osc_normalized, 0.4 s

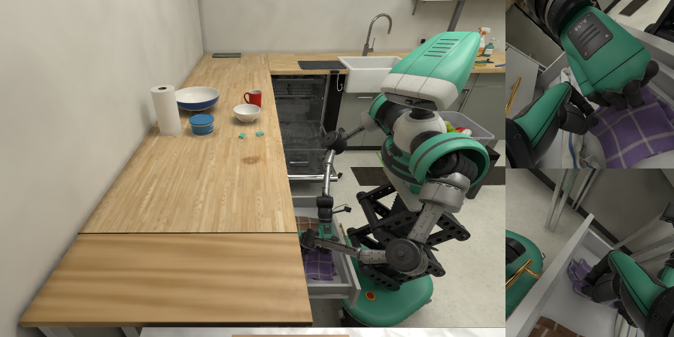R 330 96 558, 0 0 -100, -2 100 0, 2, tips 14 32 125, 20 48 125, 4 49 125, -13 49 122, -27 49 109. L 430 95 556, 1 0 -100, -2 100 0, 2, tips 15 -32 125, 17 -50 125, 5 -48 126, -13 -47 122, -28 -49 109. Base. Camera 634 891 1557, 3 -82 -57, -100 -3 -1

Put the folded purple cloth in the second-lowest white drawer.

[0.003, -0.133, -0.106, 0.001, 0.006, 0.002, 1.00, 0.000, 0.000, 0.000, 0.000, 0.000, 0.000, 0.000, 0.000, 0.000, 0.000, 0.000, 0.000, 0.000, 0.000, 0.000, 0.005, -0.133, -0.103, 0.000, 0.009, 0.000, 0.99, 0.000, 0.000, 0.000, 0.000, 0.000, 0.000, 0.000, 0.000, 0.000, 0.000, 0.000, 0.000, 0.000, 0.000, 0.000, 0.000, 0.000, 0.000]
